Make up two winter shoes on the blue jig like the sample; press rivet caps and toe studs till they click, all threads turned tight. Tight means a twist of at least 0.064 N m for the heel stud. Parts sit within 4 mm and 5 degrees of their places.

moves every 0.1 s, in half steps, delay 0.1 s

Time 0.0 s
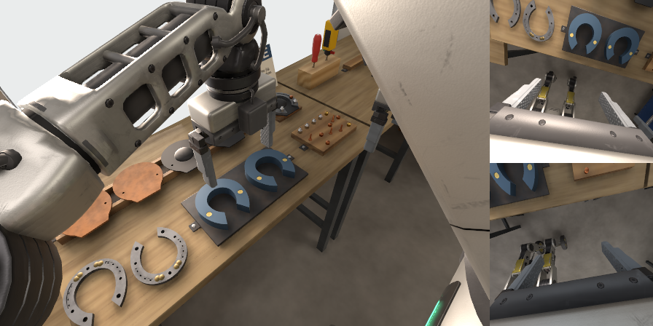C546 R570596359500600500573500569110e639552340 L495575323500600500573500569110e461532261

hold
B500500497
B500500491
B500500482
B500500472
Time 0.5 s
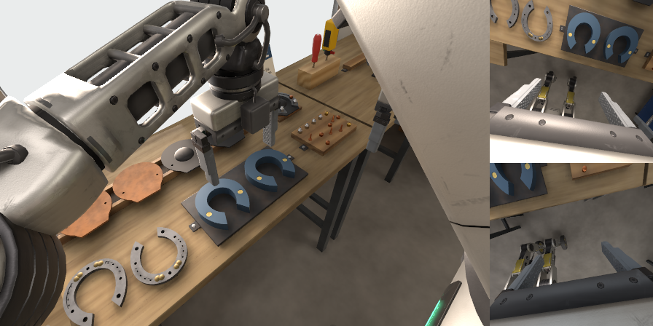C546 R572596359500600500574500567110e640552339 L496575324500600500574500567110e461532262

R502500501 L502500501 B500500463
B500500456
B500500448
B500500441
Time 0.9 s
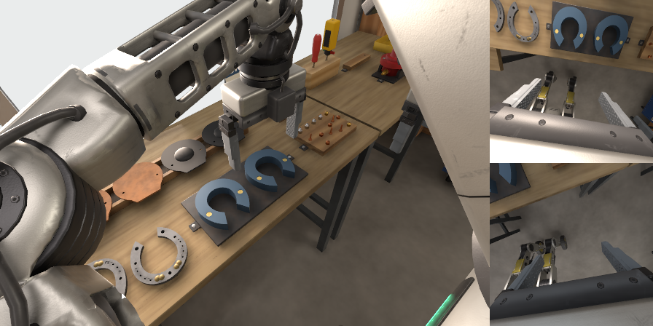C546 R586596356500600500581500558110e650552330 L507575331500600500582500558110e464532272

R502500499 L502500501 B500500435
B501500431
B501500426
B500500423
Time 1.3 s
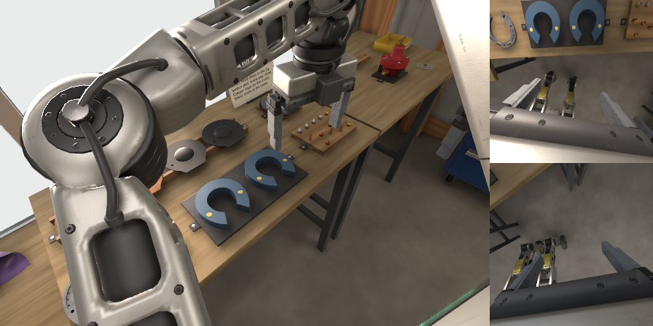C546 R609596347500600500592500540110e665553309 L526575339500600500592500540110e471532289

B500500421
B500500420
B500500419
B500500420
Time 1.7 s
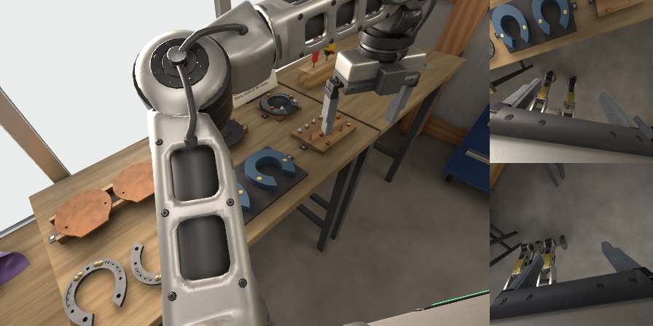C546 R632596331500600500599500517110e678553281 L550575343500600500599500517110e485532308

B500500423
B501500427
B501500431
B500500435
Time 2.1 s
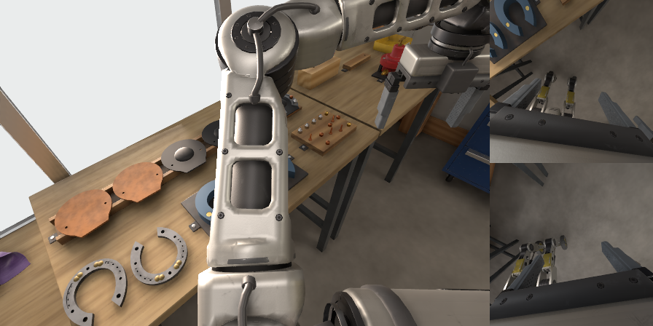C546 R651595311500600500600500494110e684553251 L573575341500600500600500493110e502532323

B500500441
B500500448
B500500456
B500500464
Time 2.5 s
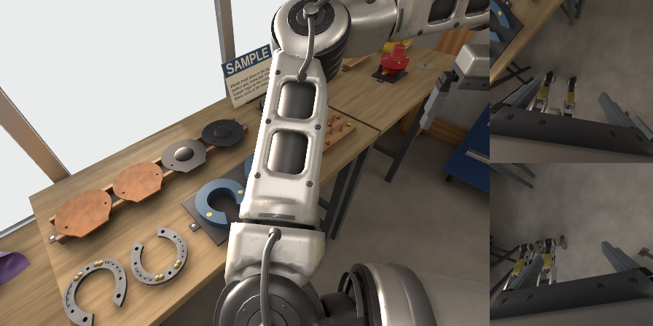C546 R661596293500600500597500476110e683553227 L590575337500600500597500476110e518532331

R500500500 B500500473
R499500502 L498500501 B500500482
B500500491
R498500501 B505500498
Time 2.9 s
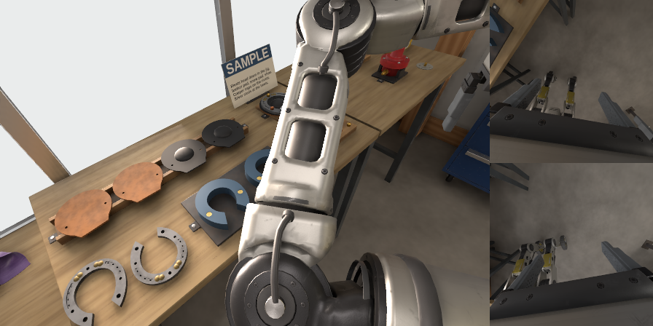C546 R665596285500600500595500469110e681553216 L597575334500600500595500469110e526532334

B518500503
B534500505
B545500506
B546500506
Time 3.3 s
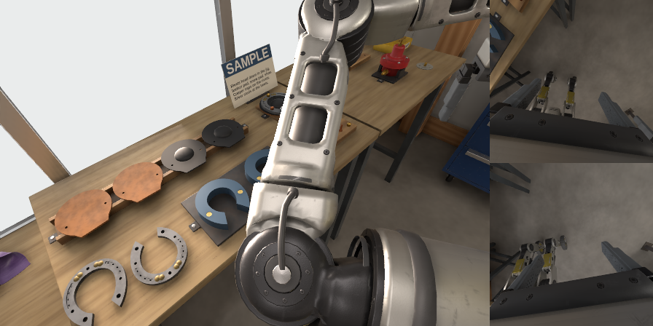C546 R667595295500600500595500470110e683552224 L599574344500600500595500470110e528532341

B538500505
B524500503
B508500502
B500500508
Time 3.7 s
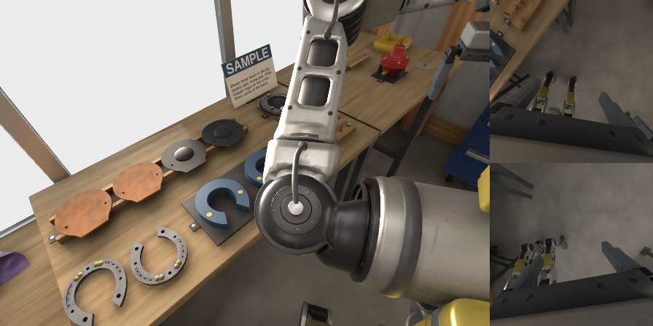C546 R671596311500600500596500471110e689552242 L603575359500600500596500471110e531532356

B498500518
B500500528
R501502504 L499502504 B502501538
R499500502 L498500501 B503501547
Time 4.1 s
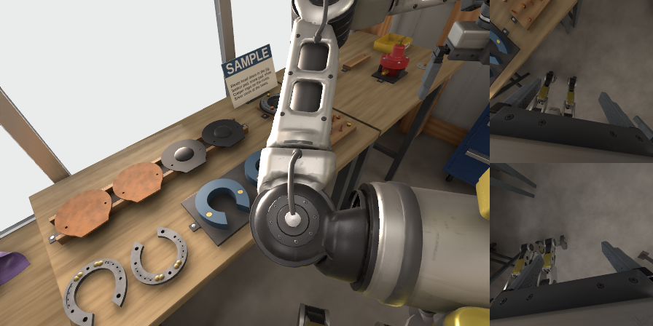C546 R668596317500600500597500477110e690552248 L596575360500600500597500477110e527532355

B504500556
B504500563
B504500569
R499500502 B504500573
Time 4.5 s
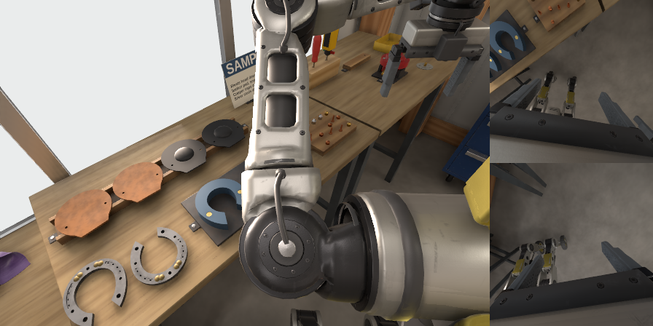C546 R657596337500600500600500495110e691551271 L579575367500600500600500495110e512532349

B504500576
B504500578
R498500499 L498500499 B504500578
B504501577
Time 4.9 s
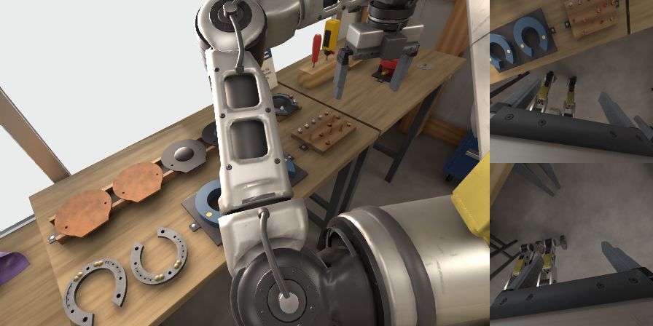C546 R638596359500600500598500519110e686551302 L555575369500600500598500518110e495532337

B504501575
B504500572
B503500566
L502500501 B503500559
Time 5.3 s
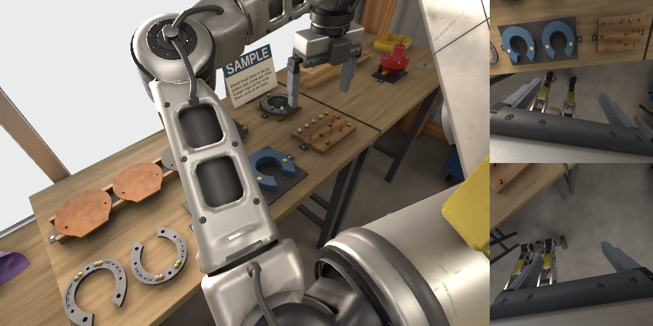C546 R615596376500600500592500540110e675551332 L532575367500600500592500540110e480532322

B503500552
R502500501 B502500544
L502500501 B501500534
B501500524
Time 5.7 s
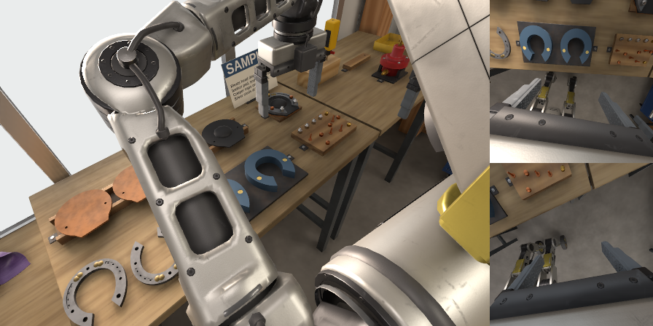C546 R598596384500600500584500554110e663551350 L517575362500600500584500553110e472532309

B501500513
R502500501 L501500502
R502500499
hold
